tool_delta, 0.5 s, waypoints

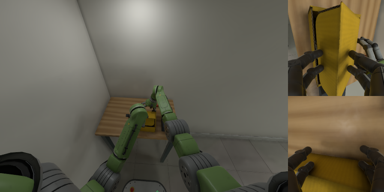R 24 694 526, -31 95 2, 95 31 -9, 100, tips 18 -58 147, 18 58 147, -18 58 146, -18 -58 147. L -16 610 393, 4 89 45, 8 -46 89, 52, tips 19 33 146, 18 -35 147, -18 -34 147, -18 33 146. Base. Camera 1604, 0 70 72, 100 0 0

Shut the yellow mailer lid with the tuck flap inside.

R500500500500500500501t500500500i500500500m500500500r500500500 L500483512479500500498t500501500i500502500m500502501r500499500 B500500500
